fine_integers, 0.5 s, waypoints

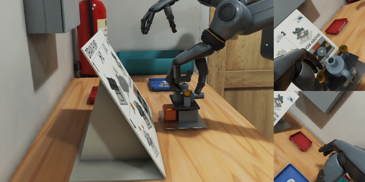R 531 -191 233, 0 0 -100, 100 0 0, 96, tips 17 -13 122, 29 106 123, 6 107 125, -18 107 121. L 568 254 111, 0 1 -100, -90 43 0, 35, tips 17 -21 123, 26 -73 124, 6 -73 124, -13 -40 66. Camera 858 1059 341, -18 -95 -27, -98 19 -2
53063,-19129,23347,-22192,-22224,54,9600,1686,-1271,12193,2906,10597,12349,560,10700,12461,-1797,10679,12108,56778,25405,11101,-16675,26534,56,3515,1671,-2096,12332,2587,-7258,12435,560,-7264,12429,-1312,-4037,6633

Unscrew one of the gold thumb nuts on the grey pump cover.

53104,-19043,23293,-22208,-22210,60,9600,1682,-1267,12195,2905,10594,12350,560,10697,12462,-1797,10676,12109,56541,25550,11279,-5807,30834,-22,3550,1681,-2095,12334,2568,-7254,12437,560,-7250,12428,-1316,-4036,6643
